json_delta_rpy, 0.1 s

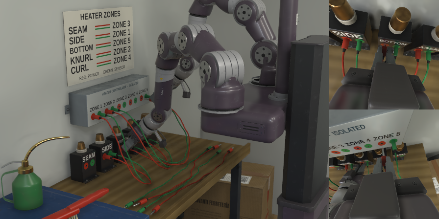R 526 -177 237, 71 3 -70, 4 -100 0, 13. L 552 -17 70, 70 2 -71, 2 -100 0, 13. Base. Camera -485 1351 680, 52 -82 -26, -85 -53 -1

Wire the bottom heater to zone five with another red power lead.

{"right": {"grip": 0.00}, "left": {"position": {"x": 2.3, "y": -0.1, "z": -0.1}, "grip": 0.00}}
